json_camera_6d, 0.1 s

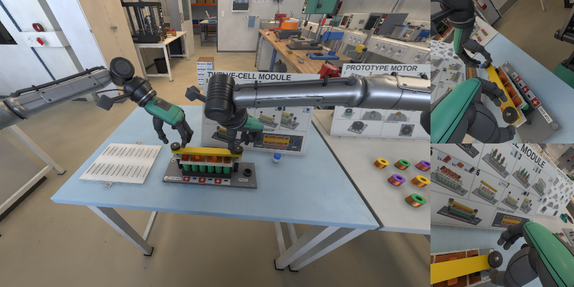R 72 4 467, 2 74 67, 67 -51 53, 44, tips 15 18 124, 24 76 125, 6 76 125, -10 40 66, -21 39 60. L -127 -7 482, 1 74 67, -98 -11 14, 44, tips 16 -18 124, 24 -76 126, 6 -76 125, -10 -39 64, -22 -39 59. Base. Head 6 35. Camera 451, -1 -74 -67
{"right": {"position": [0.072, 0.004, 0.467], "rotation": [-0.738, -0.443, 0.509, 0.675, -0.508, 0.535], "gripper": 0.044, "thumb": [0.015, 0.018, 0.124], "index": [0.024, 0.076, 0.125], "middle": [0.006, 0.076, 0.125], "ring": [-0.010, 0.040, 0.066], "little": [-0.021, 0.039, 0.060]}, "left": {"position": [-0.127, -0.007, 0.482], "rotation": [-0.174, 0.664, -0.727, -0.985, -0.110, 0.136], "gripper": 0.044, "thumb": [0.016, -0.018, 0.124], "index": [0.024, -0.076, 0.126], "middle": [0.006, -0.076, 0.125], "ring": [-0.010, -0.039, 0.064], "little": [-0.022, -0.039, 0.059]}, "base": [0.000, 0.000, 0.000], "head": [0.102, 0.604]}

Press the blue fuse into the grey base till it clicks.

{"right": {"position": [0.072, -0.005, 0.459], "rotation": [-0.737, -0.444, 0.510, 0.675, -0.508, 0.535], "gripper": 0.044, "thumb": [0.015, 0.017, 0.125], "index": [0.024, 0.076, 0.125], "middle": [0.006, 0.076, 0.125], "ring": [-0.010, 0.040, 0.066], "little": [-0.021, 0.040, 0.059]}, "left": {"position": [-0.127, -0.017, 0.472], "rotation": [-0.175, 0.664, -0.727, -0.985, -0.111, 0.136], "gripper": 0.044, "thumb": [0.015, -0.018, 0.124], "index": [0.024, -0.077, 0.126], "middle": [0.006, -0.076, 0.125], "ring": [-0.010, -0.040, 0.064], "little": [-0.021, -0.040, 0.059]}, "base": [0.000, 0.000, 0.000], "head": [0.103, 0.602]}
